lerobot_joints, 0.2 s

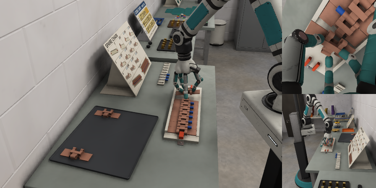R joints 58 28 112 -4 50 -20, 288 -387 62, -13 12 -98, 80 -57 -18, 40, tips 0 -28 147, 107 -34 135, 17 23 147, -16 22 145, -103 -34 138. Torso joints 712. Base. Camera 632 745 703, -9 -86 -50, -99 11 -2
{"j1.pos": 57.9, "j2.pos": 27.9, "j3.pos": 111.8, "j4.pos": -3.6, "j5.pos": 50.1, "j6.pos": -19.6, "grip.pos": 26, "thumb_x.pos": 0.0, "thumb_y.pos": -28.2, "thumb_z.pos": 146.5, "index_x.pos": 107.0, "index_y.pos": -34.3, "index_z.pos": 134.6, "middle_x.pos": 17.1, "middle_y.pos": 23.5, "middle_z.pos": 146.8, "ring_x.pos": -16.0, "ring_y.pos": 22.1, "ring_z.pos": 145.3, "little_x.pos": -102.9, "little_y.pos": -33.8, "little_z.pos": 137.6, "t1.pos": 712.0, "forward.pos": 0.0, "left.pos": 0.0, "turn_left.pos": 0.0}

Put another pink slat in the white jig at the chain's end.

{"j1.pos": 57.5, "j2.pos": 28.8, "j3.pos": 111.6, "j4.pos": -4.8, "j5.pos": 49.6, "j6.pos": -17.1, "grip.pos": 16, "thumb_x.pos": 0.0, "thumb_y.pos": -24.9, "thumb_z.pos": 145.1, "index_x.pos": 106.9, "index_y.pos": -34.2, "index_z.pos": 134.7, "middle_x.pos": 15.1, "middle_y.pos": 19.3, "middle_z.pos": 145.3, "ring_x.pos": -16.2, "ring_y.pos": 22.6, "ring_z.pos": 145.7, "little_x.pos": -106.7, "little_y.pos": -35.1, "little_z.pos": 134.3, "t1.pos": 711.9, "forward.pos": 0.0, "left.pos": 0.0, "turn_left.pos": 0.0}
